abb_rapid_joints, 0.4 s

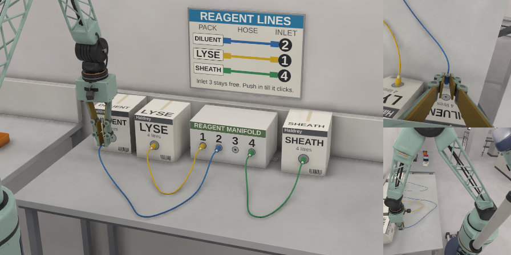R joints -38 36 123 -1 18 -6, 548 399 989, 5 4 -100, -70 71 -1, 15. Torso joints 219. Base. Camera -119 -1606 1909, 42 82 -39, 89 -46 -2
MoveAbsJ [-37.7,35.8,122.6,-0.8,17.9,-5.9], vmax, fine, tool0;
g_MoveTo 15.4;
Set_torso [218.8];
Set_base [0.0,0.0,0.0];

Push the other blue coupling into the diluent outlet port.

MoveAbsJ [-38.2,37.6,119.9,1.4,17.8,-6.9], vmax, fine, tool0;
g_MoveTo 0.0;
Set_base [0.1,0.0,0.0];
